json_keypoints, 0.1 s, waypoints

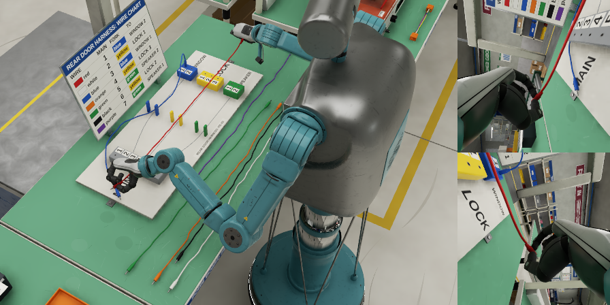R 527 -416 112, 27 -57 -77, 96 7 28, 0, tips 18 36 106, 21 56 108, 7 46 62. L 530 386 113, 28 53 -80, -96 9 -28, 0, tips 17 -36 106, 22 -55 108, 6 -45 62. Base. Camera -252 1070 1443, 32 -56 -77, -87 -49 -1
{"right": {"points": [494.2, -347.1, 204.6, 517.1, -416.6, 109.0, 536.2, -415.2, 114.6], "thumb": [18.1, 36.3, 105.5], "index": [20.6, 55.9, 107.5], "middle": [6.6, 45.5, 62.5]}, "left": {"points": [496.6, 321.7, 208.8, 520.5, 386.7, 110.3, 539.6, 385.0, 115.8], "thumb": [17.3, -36.3, 105.6], "index": [22.4, -54.9, 108.0], "middle": [6.5, -45.2, 62.5]}, "base": [0.0, 0.0, 0.000]}

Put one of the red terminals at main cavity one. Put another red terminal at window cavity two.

{"right": {"points": [528.3, -345.5, 203.8, 547.2, -415.0, 107.3, 566.5, -413.7, 112.2], "thumb": [18.4, 45.0, 101.1], "index": [21.1, 46.4, 101.5], "middle": [6.6, 45.5, 62.4]}, "left": {"points": [531.1, 322.5, 206.7, 551.5, 388.4, 108.1, 570.8, 386.7, 113.0], "thumb": [18.7, -44.7, 101.2], "index": [21.1, -45.9, 102.0], "middle": [6.5, -45.0, 63.1]}, "base": [-0.6, 0.1, 0.000]}
